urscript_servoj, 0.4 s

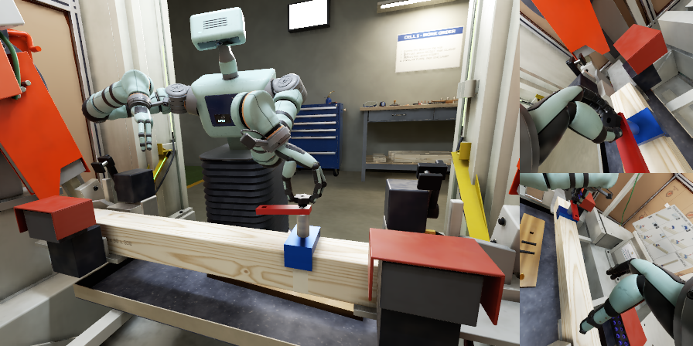R joints 81 67 -44 129 92 -90 70, 527 -112 798, -1 0 -100, 82 58 -1, 81, tips 13 -10 103, 18 89 104, 3 90 105. L joints 71 5 26 78 8 -150 131, 641 343 701, 0 0 -100, 14 -99 0, 30, tips 13 -17 105, 18 -59 106, 3 -60 106. Torso joints 64. Base. Camera 1166 413 870, -93 -29 -21, -28 96 -4
servoj([1.4208, 1.1631, -0.7756, 2.2487, 1.5993, -1.5751, 1.2279]) # right
rq_move(0) # right
set_thumb([0.013, -0.010, 0.103]) # right
set_index([0.018, 0.089, 0.104]) # right
set_middle([0.003, 0.090, 0.105]) # right
servoj([1.2396, 0.0876, 0.4574, 1.3635, 0.1412, -2.6265, 2.2861]) # left
rq_move(160) # left
set_thumb([0.013, -0.017, 0.105]) # left
set_index([0.018, -0.059, 0.106]) # left
set_middle([0.003, -0.060, 0.106]) # left
set_torso([0.064])
set_base([0.000, 0.000, 0.0000])

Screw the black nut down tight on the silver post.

servoj([1.4220, 1.1636, -0.7754, 2.2506, 1.6001, -1.5760, 1.2300]) # right
servoj([1.1571, 0.1313, 0.3605, 1.4811, 0.2348, -2.5665, 2.0933]) # left
rq_move(217) # left
set_thumb([0.014, -0.035, 0.100]) # left
set_index([0.017, -0.045, 0.103]) # left
set_middle([0.003, -0.054, 0.104]) # left
set_base([0.000, 0.000, -0.0003])
